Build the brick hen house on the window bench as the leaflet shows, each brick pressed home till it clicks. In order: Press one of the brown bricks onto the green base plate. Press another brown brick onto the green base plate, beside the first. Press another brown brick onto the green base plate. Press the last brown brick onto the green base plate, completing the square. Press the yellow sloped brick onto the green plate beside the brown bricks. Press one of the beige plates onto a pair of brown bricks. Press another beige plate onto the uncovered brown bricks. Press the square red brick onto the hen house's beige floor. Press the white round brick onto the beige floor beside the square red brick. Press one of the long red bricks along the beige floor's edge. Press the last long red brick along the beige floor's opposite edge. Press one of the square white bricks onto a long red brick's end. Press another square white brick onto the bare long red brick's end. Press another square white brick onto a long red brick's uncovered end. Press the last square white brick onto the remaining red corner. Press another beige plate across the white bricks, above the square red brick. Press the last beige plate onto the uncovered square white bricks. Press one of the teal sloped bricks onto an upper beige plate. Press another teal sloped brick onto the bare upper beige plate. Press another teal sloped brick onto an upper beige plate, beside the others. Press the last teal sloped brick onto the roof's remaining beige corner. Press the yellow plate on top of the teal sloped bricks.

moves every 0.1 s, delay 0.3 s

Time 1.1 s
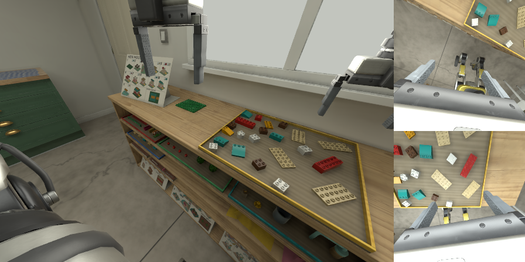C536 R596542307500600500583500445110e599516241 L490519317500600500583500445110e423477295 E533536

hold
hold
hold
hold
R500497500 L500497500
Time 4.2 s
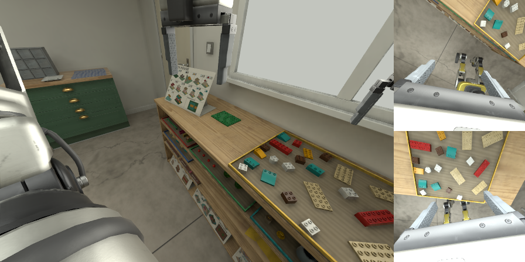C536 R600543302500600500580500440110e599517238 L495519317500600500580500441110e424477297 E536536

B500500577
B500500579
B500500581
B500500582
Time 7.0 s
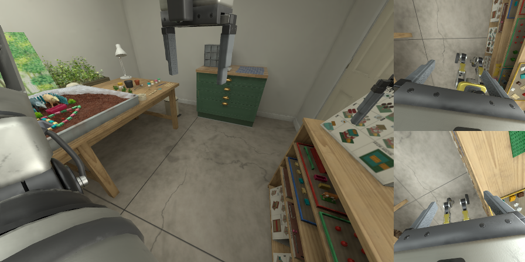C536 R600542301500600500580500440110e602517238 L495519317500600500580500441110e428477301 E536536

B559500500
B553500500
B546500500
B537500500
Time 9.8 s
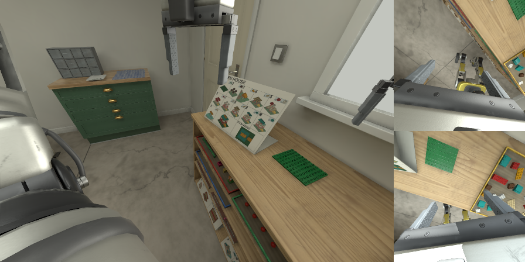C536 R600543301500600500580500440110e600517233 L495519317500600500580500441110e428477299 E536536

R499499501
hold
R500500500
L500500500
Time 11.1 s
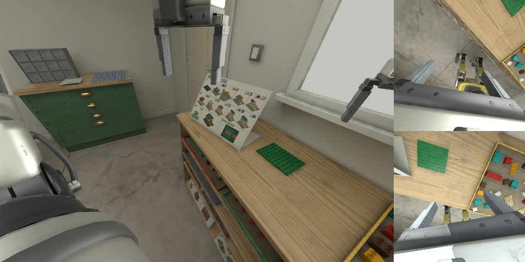C536 R592543311500600500586500449110e598517246 L486519316500600500586500449110e419477291 E530536

E352498
E362498
E382498
E413499
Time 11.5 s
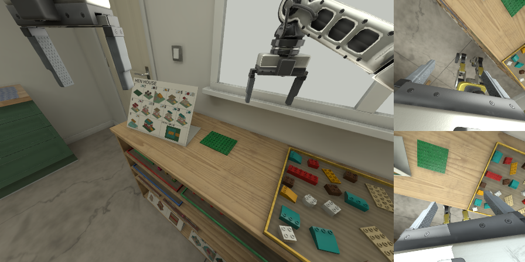C536 R531543349500600500600500502110e571517297 L438519297500600500600500502110e395477241 E498535

E448499
hold
hold
hold
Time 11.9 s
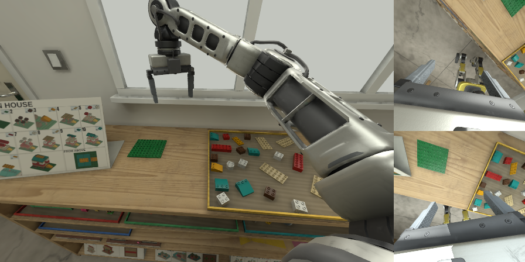C535 R467543351500600500587500549110e527517324 L410519262500600500587500549110e399477191 E470535

hold
hold
hold
R507505504501501500460e510499502
R514510508501502501460e521498504
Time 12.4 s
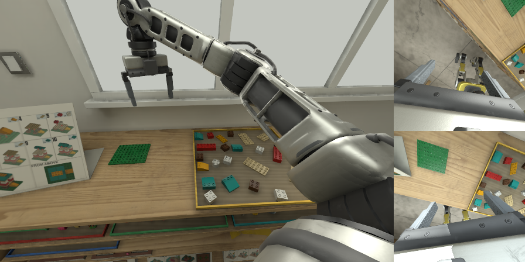C535 R460543349500600500584500554110e522517326 L408519257500600500584500554110e401477186 E467535

R523515512502504502460e531499506
R529519516503505502474e536500506
R535524520504507502500e542503504
R539527522505509502500e543509503
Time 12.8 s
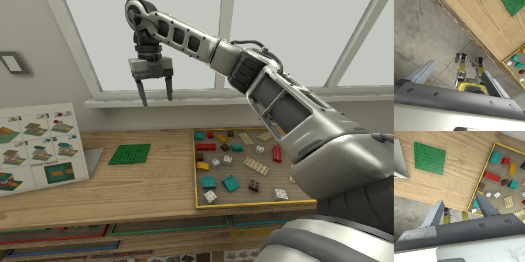C535 R466547353499600502586500551069e530517328 L408519257500600500584500554110e401477186 E467535

R541529523505510503500
R541529524506510503500
R541529524506510502500
R541528523507511502500
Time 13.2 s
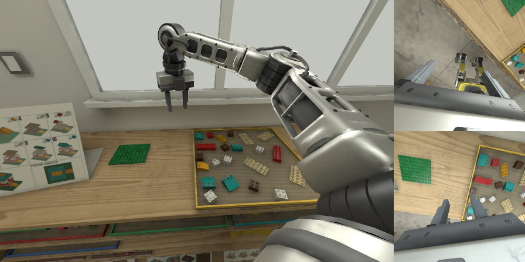C535 R482558362496599510592500540048e549520329 L408519257500600500584500554110e401477186 E467535

R542528523507512502500
R542528524507511502500
R542528524507511502500
R542529524507511501500
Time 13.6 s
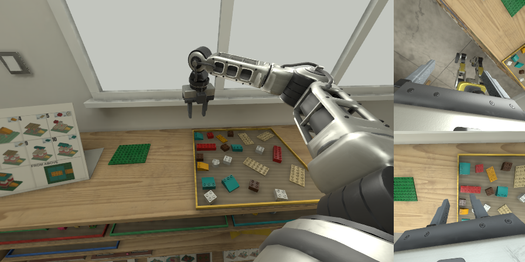C535 R501571372495598520597500524048e566528326 L408519257500600500584500554110e401477186 E467535

R542528524507511500500
R542528524507511500500
R542528523507510500500
R541527522506509500500
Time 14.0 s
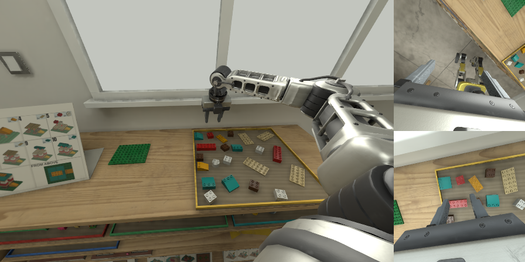C535 R519584382498595531600500508048e577533321 L408519257500600500584500554110e401477186 E467535

R536525519505507500500
R529523516504505500500
R520520511503504500500
R511515506502503500500
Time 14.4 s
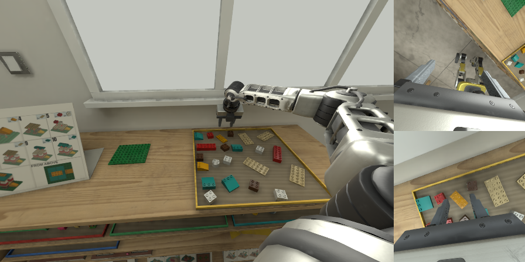C535 R537595392502592539600500494048e583537317 L408519257500600500584500554110e401477186 E467535

R505508502
hold
R500500500
hold
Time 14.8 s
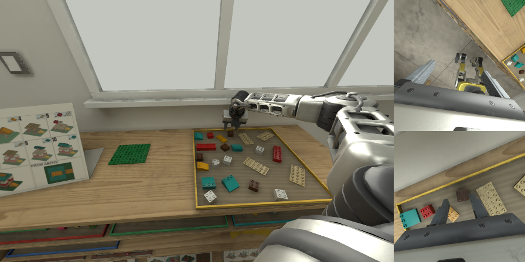C535 R543602395504591542599500490048e584539316 L408519257500600500584500554110e401477186 E467535

hold
R502507504
R505514507
R504518505
R501517501
R500514500
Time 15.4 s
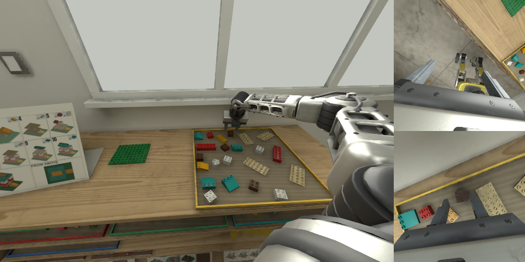C535 R544604396504591542599500490048e584539317 L408519257500600500584500554110e401477186 E467535

R500510500
hold
R500501499
R500500499500500500460
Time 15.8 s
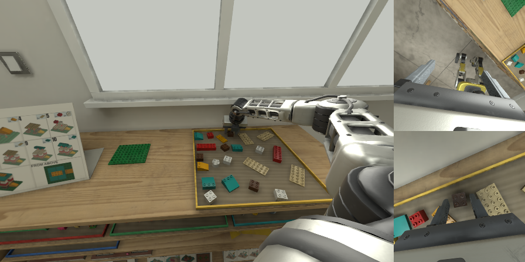C535 R544611397504591542599500490048e582541318 L408519257500600500584500554110e401477186 E467535

R500500500500500500460
R500500500500500500469
hold
hold
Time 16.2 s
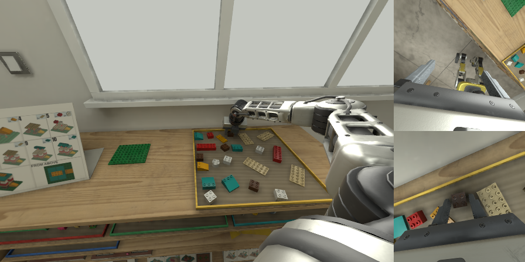C535 R544611397504591542599500490031e582541317 L408519257500600500584500554110e401477186 E467535

hold
R500492500
R498483499
R490477496
R479477493
R466484488500499500500
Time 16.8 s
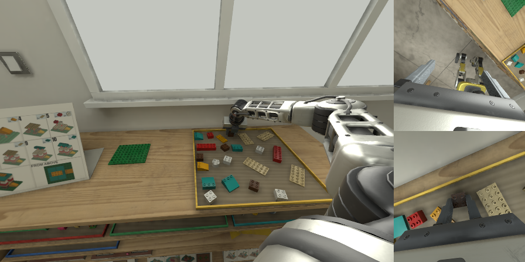C535 R544609396504591542599500490031e583540317 L408519257500600500584500554110e401477186 E467535

R455493484e485495510
R450499482500498500500
R450500482500498500500
R450502482500498500500
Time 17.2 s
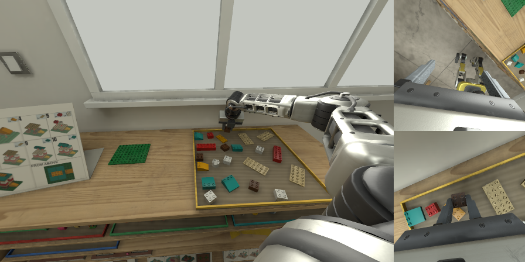C535 R533601392504591542600500491031e580538320 L408519257500600500584500554110e401477186 E467535

R450502482500497500500
R450502482500497500500
R450502481500498500500
R450502481500498500500
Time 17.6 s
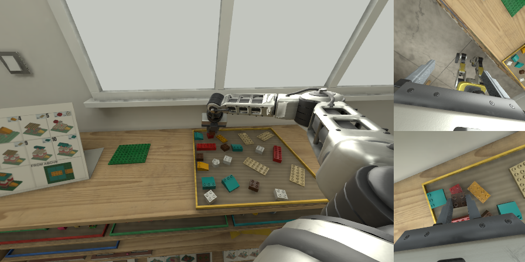C535 R511601385503591542600500494031e568539325 L408519257500600500584500554110e401477186 E467535

R450501482500497500500
R450501482500497501500
R450502482500497501500
R451502482500497500500
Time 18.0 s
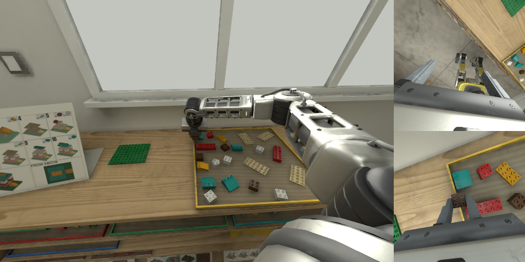C535 R489602377502590543600500497031e553540329 L408519257500600500584500554110e401477186 E467535

R450502481500497500500
R450502481
R450502482500498500500
R450501482500497500500
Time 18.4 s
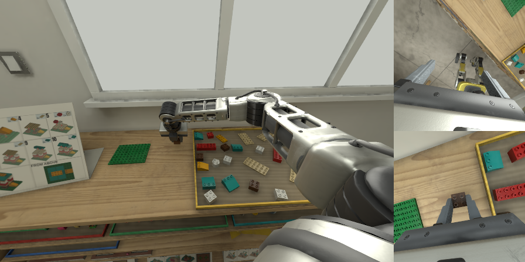C535 R467603369499591543600500502031e534542330 L408519257500600500584500554110e401477186 E467535

R450501481500497500500
R451501482500498501500
R453502483500498501500
R458503484
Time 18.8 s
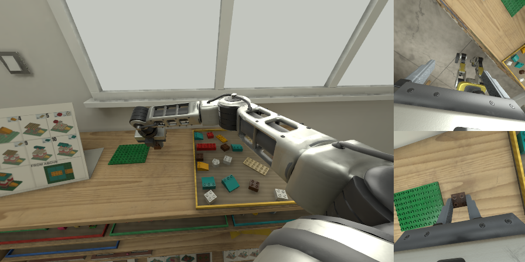C535 R445604361498591542600500505031e513543325 L408519257500600500584500554110e401477186 E467535

R465504487501498500500
R477505491
R487507495
R494506498
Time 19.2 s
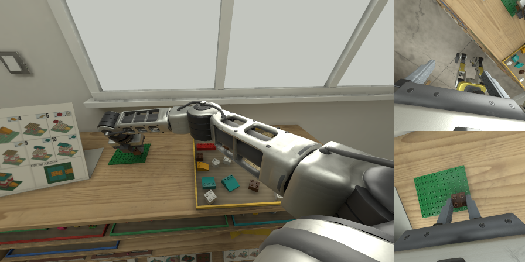C535 R425605354497591542600500507031e495545315 L408519257500600500584500554110e401477186 E467535

R496503499
R498501500
hold
hold
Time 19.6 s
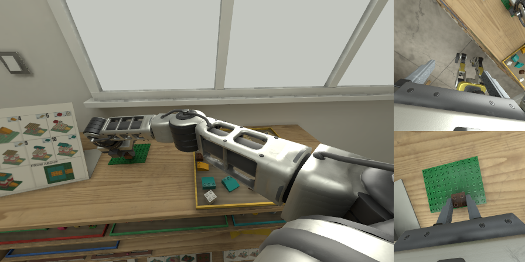C535 R420607352497590543600500508031e491546310 L408519257500600500584500554110e401477186 E467535

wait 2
R502501503499500500500
R504502506
R504502506
R502501503
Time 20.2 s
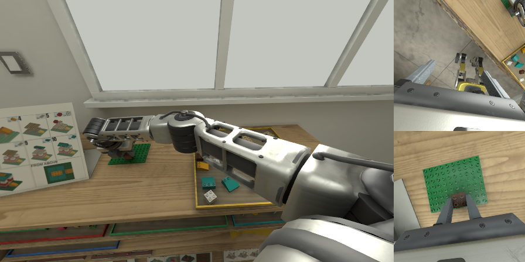C535 R420607352496590542600500509031e491546310 L408519257500600500584500554110e401477186 E467535

hold
hold
hold
hold
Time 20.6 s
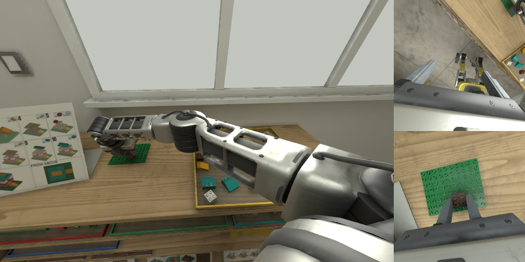C535 R421608354496591542600500508031e491546311 L408519257500600500584500554110e401477186 E467535

hold
R500502500
R500505500
R500506500
R500505500
hold
R501501501
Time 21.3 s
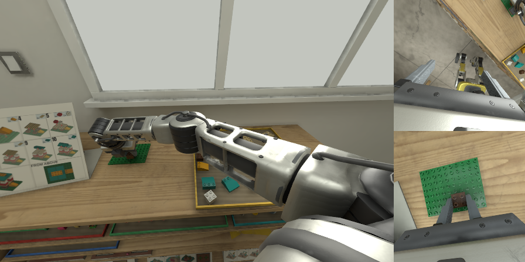C535 R421610354496591542600500508031e491547311 L408519257500600500584500554110e401477186 E467535

R500501501
R498501501
R498501498
R500501497
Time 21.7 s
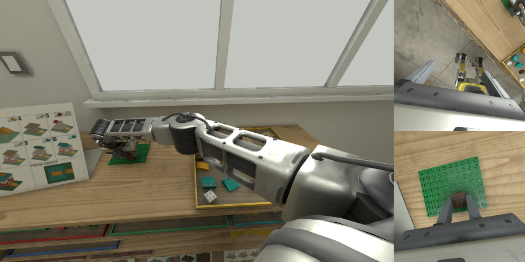C535 R421610354496591542600500508031e491548311 L408519257500600500584500554110e401477186 E467535

R502501498
R503501500
R502501502
R501502503
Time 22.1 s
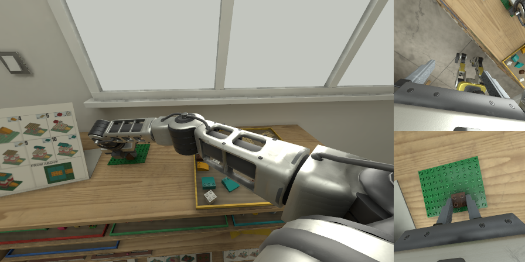C535 R421610354496591542600500509031e491548311 L408519257500600500584500554110e401477186 E467535

R500504501
R499507500
R499510500
R499512500
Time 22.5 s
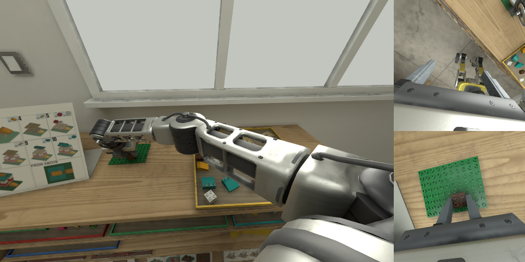C535 R421610354496591542600500509031e491548311 L408519257500600500584500554110e401477187 E467535

R500510499
hold
hold
hold
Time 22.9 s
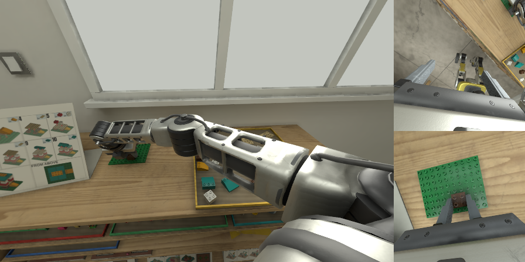C535 R421611355496590543600500508031e490548310 L408519257500600500584500554110e401477187 E467535

R500506499
R500502499
R500499499
R500497499
R500497500
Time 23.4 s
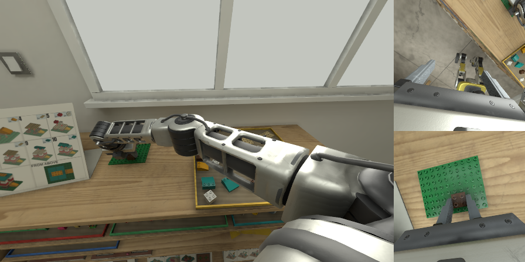C535 R421611354497590543600500508031e491548311 L408519257500600500584500554110e401477186 E467535

hold
R499499500
hold
hold
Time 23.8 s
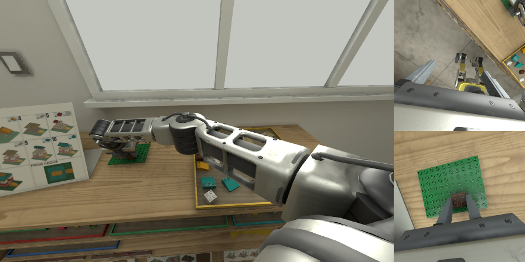C535 R421610354497591542600500508031e491548311 L408519257500600500584500554110e401477186 E467535

R507499498
R515500496500501500500
R524500495
R530500492
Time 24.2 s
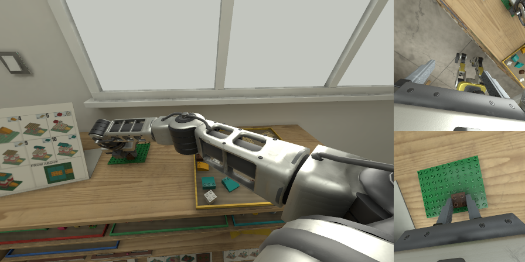C535 R421610354496591542600500509031e493547312 L408519257500600500584500554110e401477186 E467535

R537500489500501500500
R543500488
R546500487500501500500
R547500487500502499500
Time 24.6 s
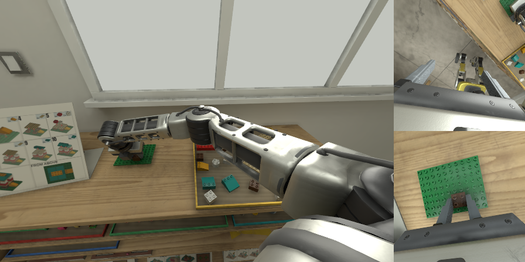C535 R432610351497591542600500508031e507546322 L408519257500600500584500554110e401477186 E467535

R546501487
R544501488
R538501490
R531500491
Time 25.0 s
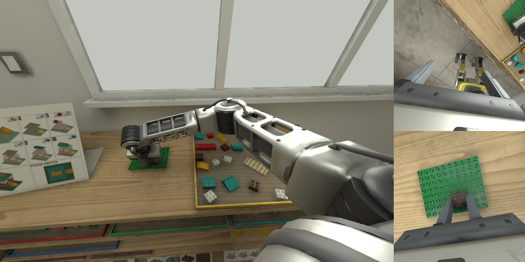C535 R452610345498591542600500506031e526545329 L408519257500600500584500554110e401477186 E467535

R523500493
R517500496
R509501498
R503502499
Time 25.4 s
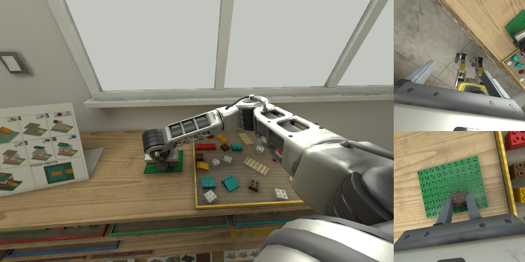C535 R467610340498591542600500506031e538544330 L408519257500600500584500554110e401477186 E467535

hold
hold
hold
R499500500500500500514
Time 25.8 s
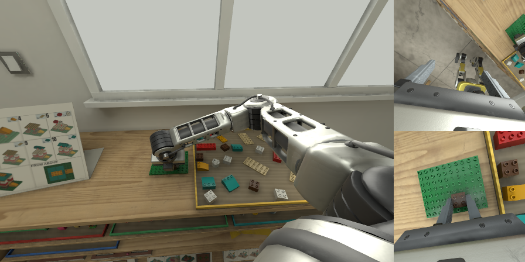C535 R471611339498591542600500505031e541544330 L408519257500600500584500554110e401477186 E467535

R499500500500500500512
R500500500
hold
hold
hold
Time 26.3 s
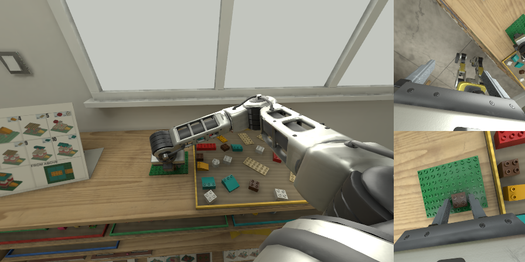C535 R471611339498591542600500505043e540544330 L408519257500600500584500554110e401477186 E467535

R500492500
R502483501
R508477504497500500500
R516476507494501500506
R527484512489501499500
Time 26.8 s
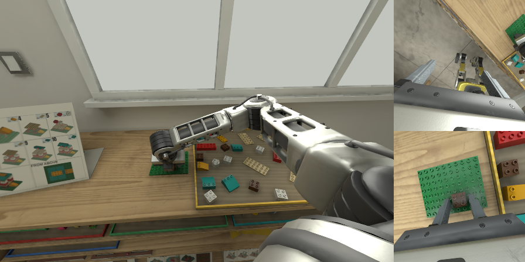C535 R471609339498591542600500505043e541543330 L408519257500600500584500554110e401477186 E467535

R535494515485501499500
R538499516483502500500
R537500515483502499500
R533502514485501499500
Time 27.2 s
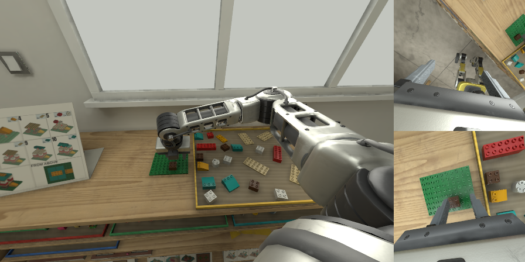C535 R480601343499595531600499504049e554539329 L408519257500600500584500554110e401477186 E467535

R529504512487501499500
R521507508491501500500
R513508505495501500500
R506506503
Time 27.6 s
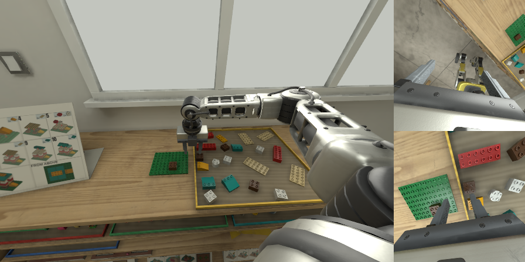C535 R495601349500600507600500502049e565539326 L408519257500600500584500554110e401477186 E467535

hold
hold
hold
hold
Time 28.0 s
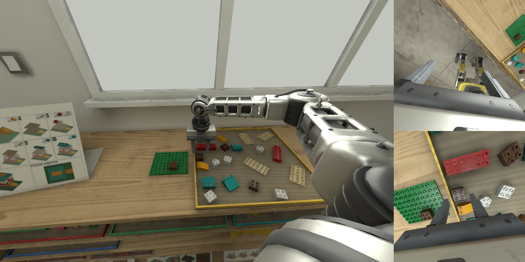C535 R500604351500600500600500501049e567540326 L408519257500600500584500554110e401477186 E467535

R499505501500501500500
R498511502
R499513501
R500512501
R500510500
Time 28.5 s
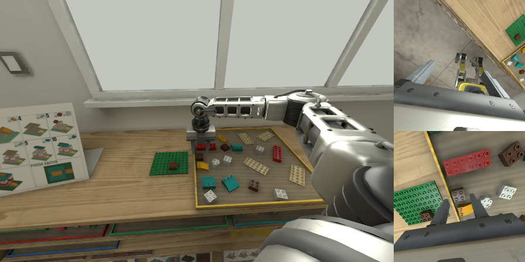C535 R500606352500600500600500500049e566541326 L408519257500600500584500554110e401477186 E467535

R500508500
R500504500
hold
hold
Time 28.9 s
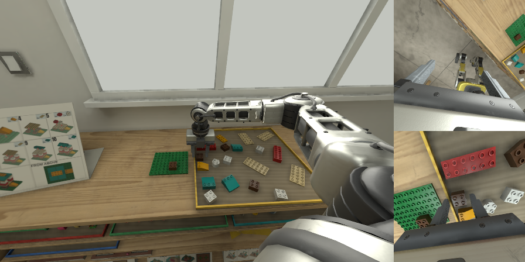C535 R500610352500600500600500500049e566542326 L408519257500600500584500554110e401477186 E467535

R500500500500500500460
R500500500500500500460
R500500500500500500460
R500500500500500500490
R500500500500500500490
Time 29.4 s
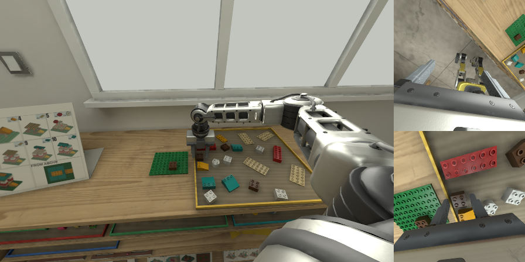C535 R500611352500600500600500500033e566542326 L408519257500600500584500554110e401477186 E467535

R500500500500500500490
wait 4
R500493500
R498484499
R492477497
R483476495
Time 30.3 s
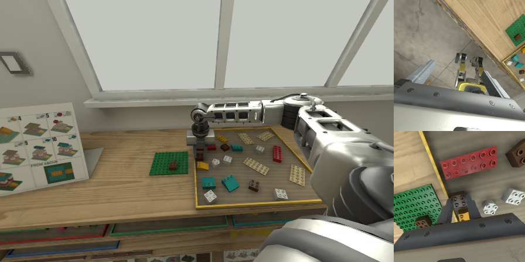C535 R500610352500600500600500500031e566542326 L408519257500600500584500554110e401477186 E467535

R469484491499499499500
R458493487e465496509
R452498485500498500500
R452499486
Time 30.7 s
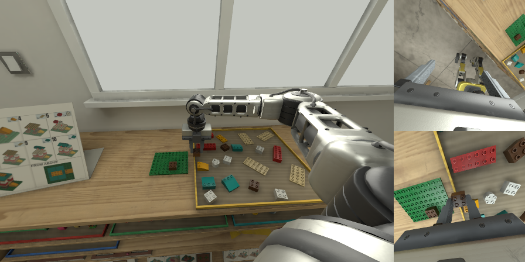C535 R492601350500600500600500501031e560539328 L408519257500600500584500554110e401477186 E467535

R453501486500498501500
R454501486500498501500
R460502487
R467503490501499500500
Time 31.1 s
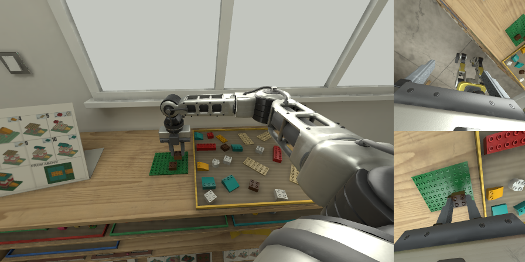C535 R471600343500600499600500503031e541540331 L408519257500600500584500554110e401477186 E467535

R479505494
R488507496
R494506498
R497503499
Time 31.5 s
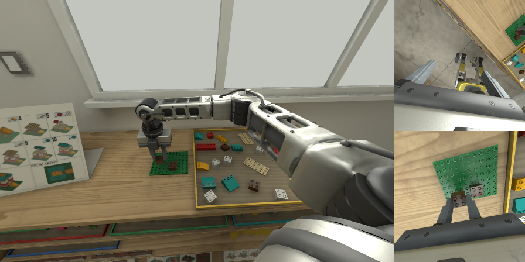C535 R457602339501600500600499505031e528541329 L408519257500600500584500554110e401477186 E467535

hold
hold
hold
hold
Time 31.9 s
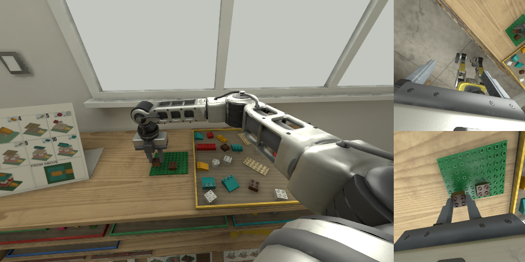C535 R455603338500600500600500505031e526542329 L408519257500600500584500554110e401477186 E467535

hold
R499503500
R499506500
R499512500
R500516500500499501500
R500513500
R500507500500500500500
